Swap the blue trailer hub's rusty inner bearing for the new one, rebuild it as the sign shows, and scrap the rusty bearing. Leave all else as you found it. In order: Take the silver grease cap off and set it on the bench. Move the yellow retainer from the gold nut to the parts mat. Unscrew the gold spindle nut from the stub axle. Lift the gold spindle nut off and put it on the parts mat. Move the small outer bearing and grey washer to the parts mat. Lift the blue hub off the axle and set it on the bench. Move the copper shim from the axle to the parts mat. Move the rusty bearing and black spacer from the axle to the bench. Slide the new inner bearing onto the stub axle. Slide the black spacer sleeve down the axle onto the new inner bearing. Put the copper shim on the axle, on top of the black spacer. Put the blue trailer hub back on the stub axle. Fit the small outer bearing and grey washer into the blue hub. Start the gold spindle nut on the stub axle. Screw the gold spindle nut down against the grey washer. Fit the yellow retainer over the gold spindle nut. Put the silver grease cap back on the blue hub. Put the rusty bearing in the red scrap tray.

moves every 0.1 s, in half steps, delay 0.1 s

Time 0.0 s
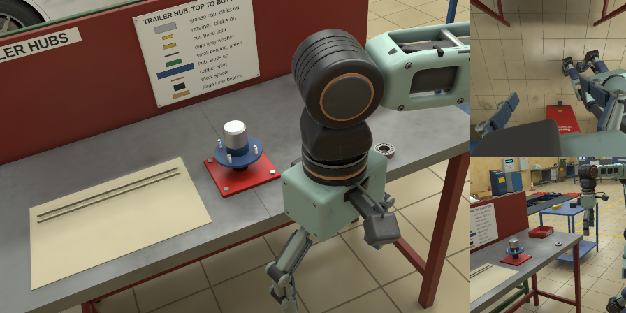C539 R520622337501600500581499559138e606564345

hold
R500496500
R500484500e500484500
R500470500e500468500
R500458500e500458500
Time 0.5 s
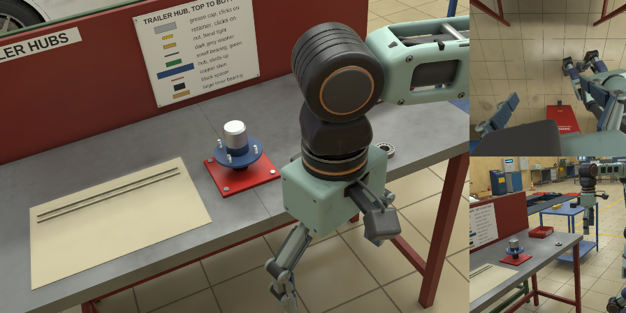C539 R520619337501600500581499559138e606563345

R500450500e498458501
R500450500e498458501
R500454500e500458500
R500458500e500458500
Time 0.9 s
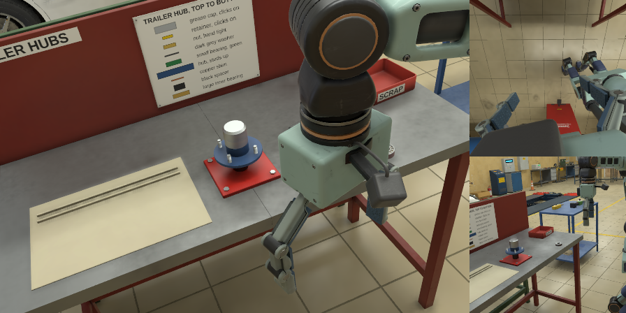C539 R520609337501600500581499559138e606554345

R500460500e500458500
R500460500e500458500
R500458500e500458500
R500460500e500458500
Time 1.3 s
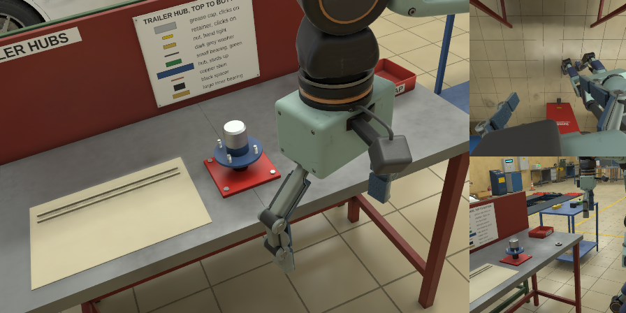C539 R520599337501600500581499559138e606545345

R500462500e500458500
R500470500e502460499
R500482500e502470499
hold
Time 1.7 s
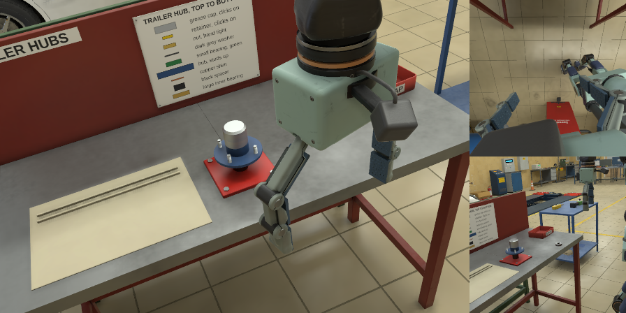C539 R520592337501600500581499559138e606536345

R500500500
hold
hold
hold
B503501500
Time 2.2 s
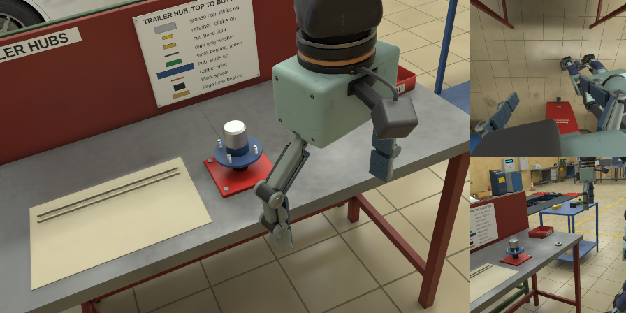C539 R520592337501600500581499559138e606534345

B512502500
B526504500
B539506500
B549508500
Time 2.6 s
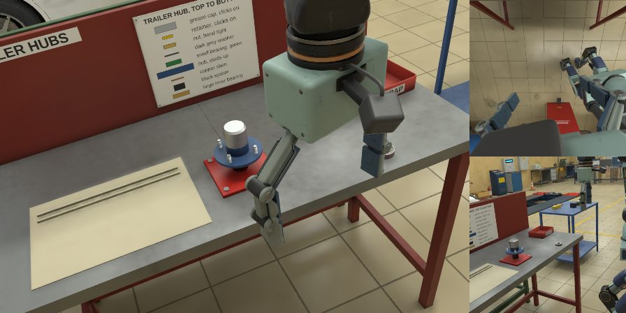C539 R517592340500600501581499559138e603534349

B557509500
B561510500
B560510500
B557509500
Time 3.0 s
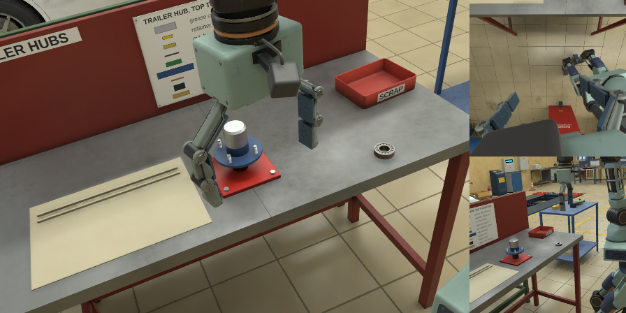C539 R499592358501600501581499559138e585534366

B553509500
B544507500
B532505500
B519503501
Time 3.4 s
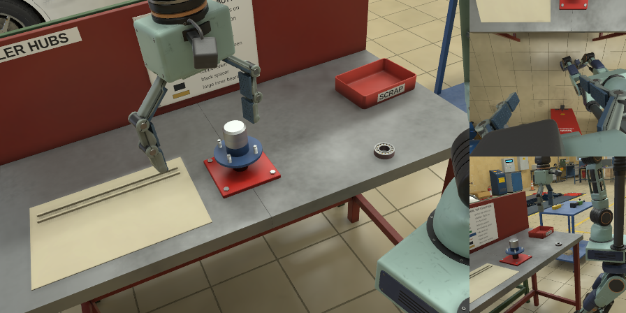C539 R482592374501600500581499559138e569534382

hold
hold
hold
hold
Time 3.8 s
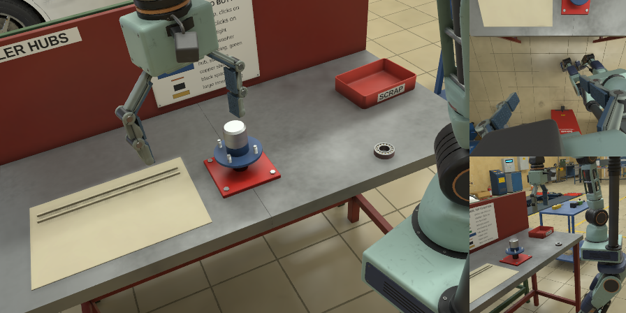C539 R479592377501600500581499559138e565534385

hold
hold
R502506513500502500460
R501516529500504500460
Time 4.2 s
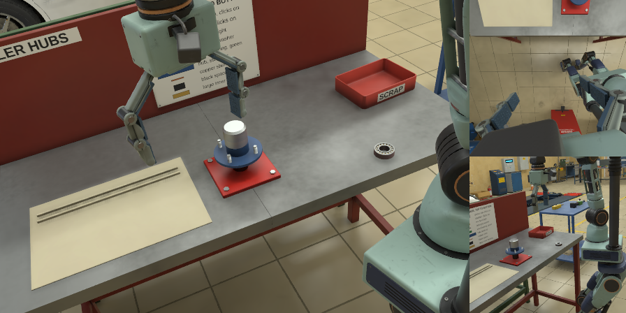C539 R479592377501600500581499559138e565534385

R502528555500506500460
R504540576500506500460
R505546589499506503466
R506550595501506502500
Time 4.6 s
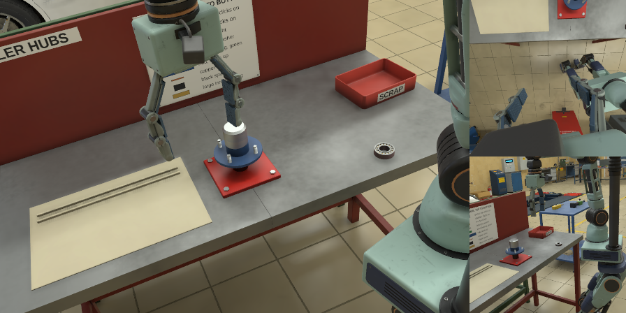C539 R480598388501600500583499556099e567534386

R506550595501506502500
R503552594500506500500
R504552596502506499500
R504550596502506499500
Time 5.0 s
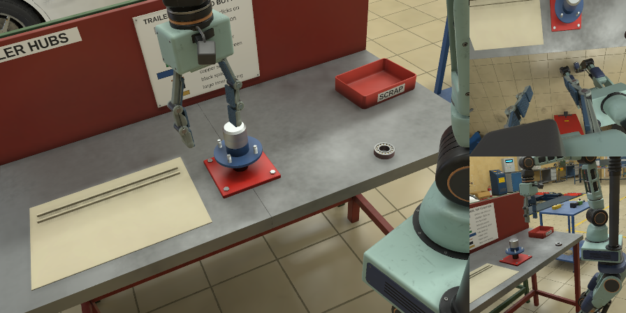C539 R481609408500600499585500552080e567534389

R506550595503506501500
R505550593503506501500
R505550593500506500500
R504550596500506500500
